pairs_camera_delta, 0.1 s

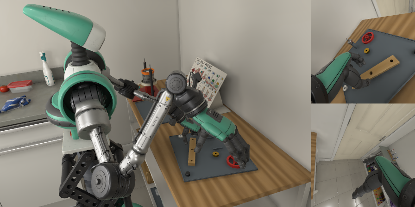R 165 129 658, 8 89 44, 91 12 -40, 96, tips 15 -12 123, 21 106 124, 4 106 125, -13 107 122, -28 104 102. L 186 195 1276, 8 89 45, -99 0 17, 48, tips 15 -15 125, 24 -78 125, 6 -78 125, -10 -40 66, -21 -39 60. Base. Camera 816, -8 -89 -44

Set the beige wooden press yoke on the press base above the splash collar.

R: position x=+0 y=+0 z=+0 | L: position x=-1 y=+8 z=+1 grip=+1 thumb thumb_x=+1 thumb_y=+0 thumb_z=-1 index index_x=+0 index_y=+0 index_z=+0 middle middle_x=+0 middle_y=+0 middle_z=+0 ring ring_x=+0 ring_y=+0 ring_z=+0 little little_x=+1 little_y=+0 little_z=-1 | base forward=+0 left=+0 turn_left=+0.0
